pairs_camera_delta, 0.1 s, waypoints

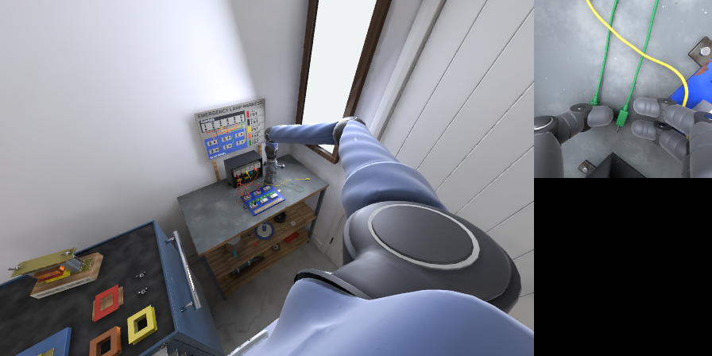R 34 10 1241, 3 68 74, -35 70 -63, 23, tips 0 -24 159, 15 22 160, -15 22 160. Base. Head -41 41. Camera 1641, 0 -75 -67

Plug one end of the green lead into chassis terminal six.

position x=+0 y=+7 z=+4 rotation rx=+0.5 ry=+0.0 rz=+0.1 grip=-4 thumb thumb_x=+0 thumb_y=+3 thumb_z=-3 index index_x=+0 index_y=-4 index_z=-2 middle middle_x=+0 middle_y=-4 middle_z=-2 | base forward=+0 left=+0 turn_left=+0.0 | head pan=+0.8 tilt=+0.0
